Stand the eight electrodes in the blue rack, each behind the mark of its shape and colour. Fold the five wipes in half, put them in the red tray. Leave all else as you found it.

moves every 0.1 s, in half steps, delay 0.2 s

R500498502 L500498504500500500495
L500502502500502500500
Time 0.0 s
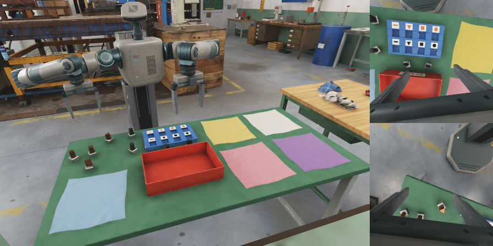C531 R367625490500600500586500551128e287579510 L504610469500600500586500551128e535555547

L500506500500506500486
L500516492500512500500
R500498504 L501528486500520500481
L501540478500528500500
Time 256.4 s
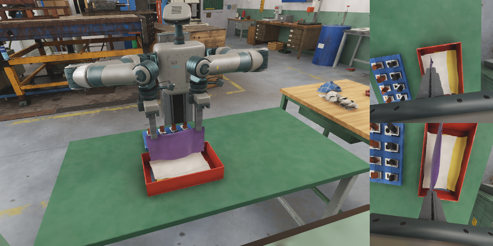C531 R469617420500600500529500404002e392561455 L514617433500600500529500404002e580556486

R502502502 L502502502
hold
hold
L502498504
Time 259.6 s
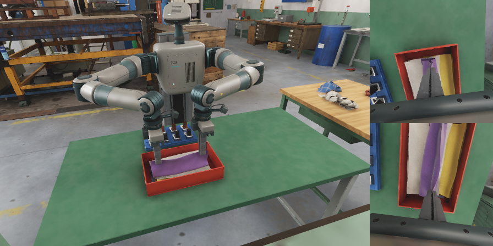C531 R473640408500600500529500404002e399573451 L518640421500600500528500404002e577570483

R512528465 L512528465
R512526465 L512526465
R510524469 L512524469
R508520473 L509522475
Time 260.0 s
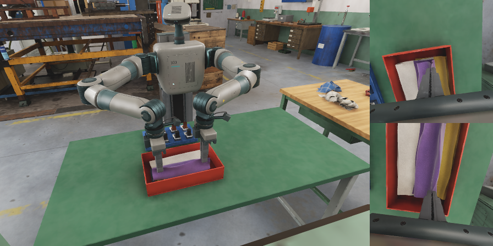C531 R475646401500600500529500404002e404576450 L520646415500600500529500404002e573574482

R507518482 L507518482
R505514488 L505514488
R504508494 L504508494
hold
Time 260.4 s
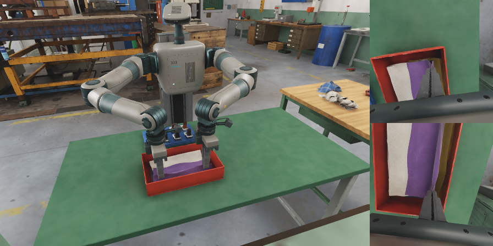C531 R476649397500600500529500404002e407578449 L521649411500600500529500404002e570576481

R502500500
L502498502
hold
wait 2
R500496504500500500512 L500498504500500500511
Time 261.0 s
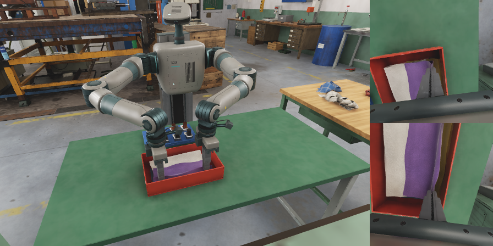C531 R476650396500600500529500404002e408578448 L521650410500600500529500404002e569577481

hold
hold
hold
R502498502
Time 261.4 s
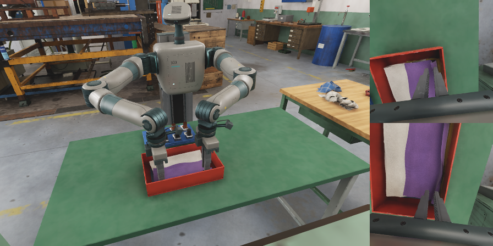C531 R476650396500600500529500404014e408578449 L521650410500600500529500404013e569577481

hold
L502496502
R502496500
R502492498 L504492498
R504486494 L504488496
R504480492 L504482492
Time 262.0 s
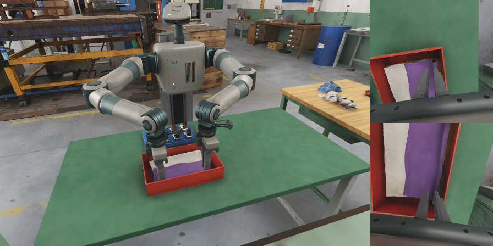C531 R476650396500600500529500404014e408578448 L521650410500600500529500404013e569577481

R504474492 L504474492e484486497
R504466494 L504466494e484480499
R502458498e512490495 L504458498e488476499
R502450500500500500503e512472497 L502452502500500500504e488474499
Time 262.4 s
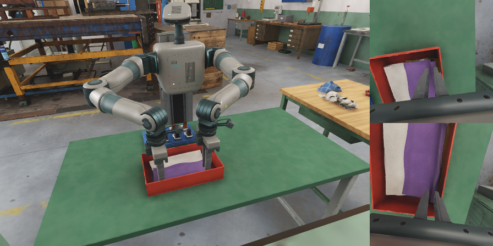C531 R477647395500600500529500404014e409577448 L522647408500600500529500404013e567576481

R502444502 L502444504
R502434502500500500512 L502436502500500500512
R502428504 L502430504
R500424504500500500514 L502424504500500500514
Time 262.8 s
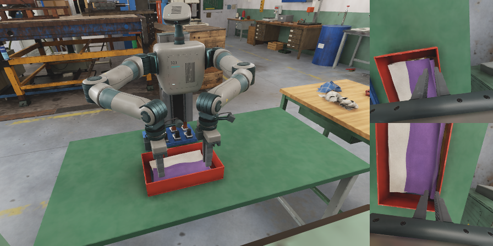C531 R477640394500600500529500404028e410573448 L522640408500600500529500404028e567571481

R500418506 L498420508
R499418514500500500515 L497418514500500500516
R495418524 L495418524
R492424537500500500516 L492422537500500500515e510454507
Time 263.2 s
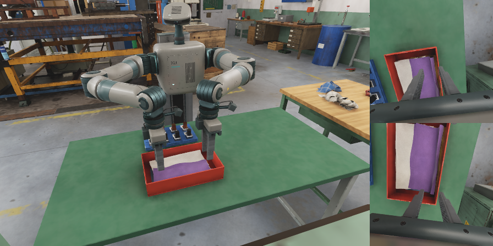C531 R477628394500600500529500404056e410568448 L522628408500600500529500404056e566565481

R489428545 L489428547
R485436555500500502515 L487436555500500500515
R483440561 L485442561
R484444565500500500516 L486444563500500502516
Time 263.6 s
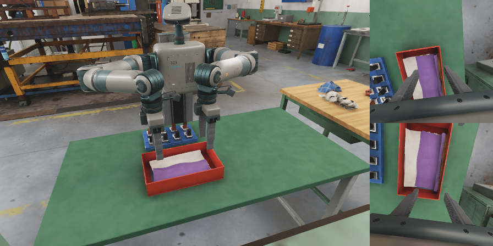C531 R475615400500600499529499404090e406560450 L520615414501600500529500404089e570556483

R484444565 L484444565
R484446565502500500512 L484446565502500502512
R483450561 L485448561
R485454555502500502508 L485456555502500500508
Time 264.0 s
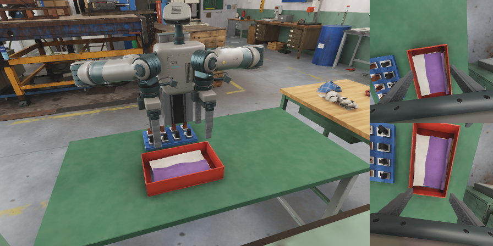C531 R472608409501600499529499404117e401557452 L518608423500600499529499404116e575552485

R489462545 L489462547
R492470537 L492470537500500500503e506478508
R495478526 L495478526
R497484518 L497486518
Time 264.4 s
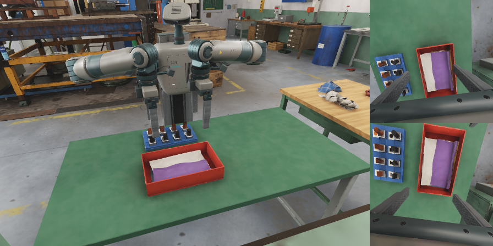C531 R470601417500600500529500404126e396554454 L515601431500600500529500404128e578548487

R499492510
hold
hold
hold
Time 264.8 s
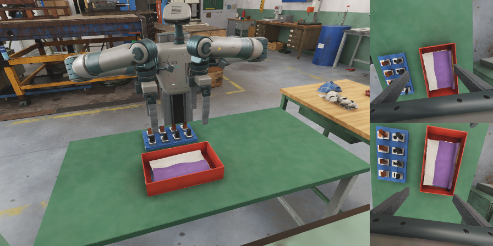C531 R469599419500600500529500404126e395553455 L514599433500600500529500404128e579546488

hold
hold
hold
hold
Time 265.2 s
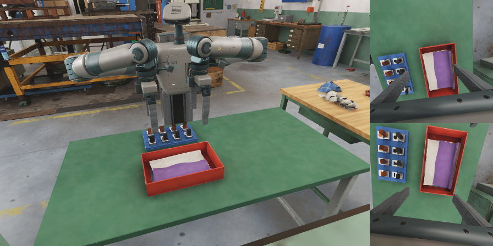C531 R469599419500600500529500404126e395553455 L514599433500600500529500404128e579545488

hold
hold
hold
hold
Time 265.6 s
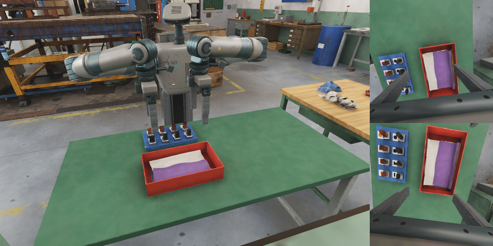C531 R469599419500600500529500404126e395553455 L514599433500600500529500404128e579545488

done
